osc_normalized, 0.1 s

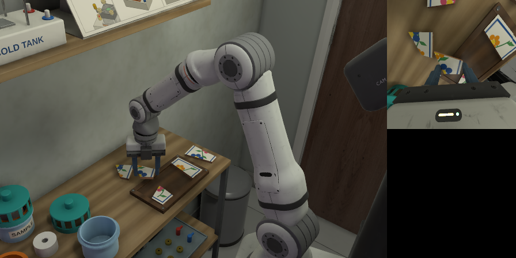R 501 -145 873, 1 0 -100, -87 -49 -1, 53. Camera 61 656 1643, 29 -78 -56, -93 -37 5

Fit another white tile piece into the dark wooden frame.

[-0.131, -0.068, -0.008, 0.002, -0.004, -0.170, 0.24]
